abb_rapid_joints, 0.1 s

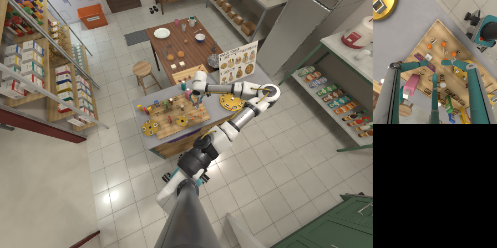R joints 48 112 -54 134 95 -76 -49, 310 -518 151, 1 -3 -100, 24 97 -2, 40, tips 0 -27 199, 23 13 199, -23 13 199. Torso joints 401. Base. Head -50 68. Camera 22 -55 1041, 24 -28 -93, -76 -65 0
MoveAbsJ [47.6,111.5,-54.1,133.9,95.1,-76.4,-49.2], vmax, fine, tool0;
g_MoveTo 39.7;
Set_thumb [0.0,-26.5,199.4];
Set_index [22.7,12.9,199.2];
Set_middle [-22.6,13.3,199.4];
Set_torso [401.5];
Set_base [0.0,0.0,0.0];
Set_head [-49.6,67.9];

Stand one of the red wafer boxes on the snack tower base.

MoveAbsJ [47.9,102.1,-49.0,137.2,93.4,-83.2,-35.5], vmax, fine, tool0;
g_MoveTo 39.6;
Set_thumb [0.0,-26.6,199.4];
Set_index [21.9,12.4,199.1];
Set_middle [-21.9,12.8,199.4];
Set_base [0.0,0.1,0.0];
Set_head [-49.5,67.9];
